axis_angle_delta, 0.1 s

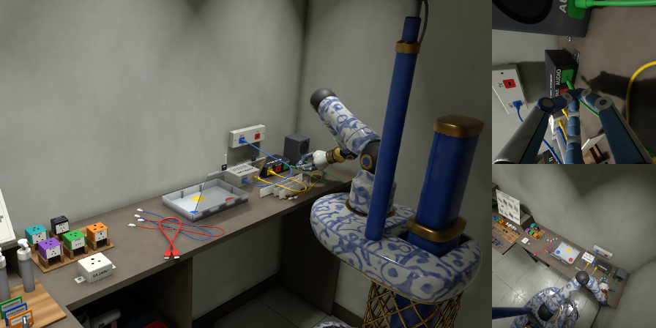R 581 -217 847, 82 30 -49, -56 28 -78, 0, tips 0 -5 149, 8 4 149, -7 4 149. Base. Camera -658 1169 1556, 71 -61 -36, -64 -77 5

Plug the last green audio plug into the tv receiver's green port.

position: 0.6 0.0 -0.3; rotation: 0.13 -0.32 0.94 1.8; thumb: 0.0 0.8 -0.4; index: -0.9 -0.5 -0.5; middle: 0.9 -0.6 -0.5
base: 0.0 0.0 0.0
